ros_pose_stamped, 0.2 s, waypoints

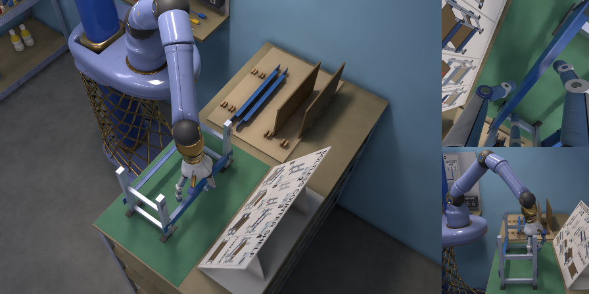R 536 -295 97, 18 0 -98, -98 -1 -18, 93, tips 0 -7 146, 68 38 147, -68 38 147. Base. Camera 938 -775 1259, -32 45 -83, 81 59 1
pose: {position: {x: 0.5362, y: -0.2948, z: 0.0971}, orientation: {x: -0.709, y: 0.699, z: -0.064, w: 0.064}}
gripper: {position: 0.0927}
thumb: {thumb_x: 0.0000, thumb_y: -0.0073, thumb_z: 0.1461}
index: {index_x: 0.0682, index_y: 0.0380, index_z: 0.1473}
middle: {middle_x: -0.0676, middle_y: 0.0384, middle_z: 0.1470}
base: {forward: 0.0000, left: 0.0000, turn_left: 0.000}

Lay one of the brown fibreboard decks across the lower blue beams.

pose: {position: {x: 0.5347, y: -0.2875, z: 0.1251}, orientation: {x: -0.774, y: 0.628, z: -0.049, w: 0.062}}
gripper: {position: 0.0936}
thumb: {thumb_x: 0.0000, thumb_y: -0.0083, thumb_z: 0.1470}
index: {index_x: 0.0683, index_y: 0.0381, index_z: 0.1474}
middle: {middle_x: -0.0679, middle_y: 0.0385, middle_z: 0.1470}
base: {forward: 0.0001, left: 0.0000, turn_left: 0.000}
